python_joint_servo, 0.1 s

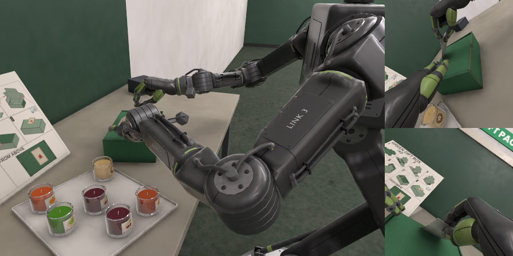R joints 46 31 -66 104 -16 -53 74, 596 -56 933, 64 16 -75, 74 14 66, 0, tips 15 42 124, 23 52 124, 6 53 126, -10 43 56, -22 42 51. L joints 43 44 -54 98 68 -41 -11, 529 120 857, 18 -21 -96, -63 73 -27, 30, tips 55 -104 75, 27 -144 97, 4 -154 102, -17 -141 102, -40 -122 85. Torso joints 421. Base. Camera 203 758 1257, 22 -88 -42, -97 -26 2
right.servo_j([0.801, 0.548, -1.148, 1.821, -0.287, -0.928, 1.292])
right.gripper.move(0.000)
right.move_thumb(0.015, 0.042, 0.124)
right.move_index(0.023, 0.052, 0.124)
right.move_middle(0.006, 0.053, 0.126)
right.move_ring(-0.010, 0.043, 0.056)
right.move_little(-0.022, 0.042, 0.051)
left.servo_j([0.744, 0.775, -0.942, 1.708, 1.180, -0.710, -0.199])
left.gripper.move(0.030)
left.move_thumb(0.055, -0.104, 0.075)
left.move_index(0.027, -0.144, 0.097)
left.move_middle(0.004, -0.154, 0.102)
left.move_ring(-0.017, -0.141, 0.102)
left.move_little(-0.040, -0.122, 0.085)
torso.move(0.421)
base.move(0.000, 0.000, 0.000)

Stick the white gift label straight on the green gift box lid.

right.servo_j([0.768, 0.562, -1.164, 1.834, -0.336, -0.926, 1.328])
right.move_thumb(0.016, 0.051, 0.120)
right.move_index(0.022, 0.046, 0.122)
right.move_middle(0.006, 0.049, 0.123)
right.move_ring(-0.011, 0.043, 0.056)
left.servo_j([0.744, 0.775, -0.942, 1.708, 1.180, -0.711, -0.198])
left.gripper.move(0.029)
left.move_middle(0.004, -0.153, 0.103)
left.move_ring(-0.017, -0.145, 0.098)
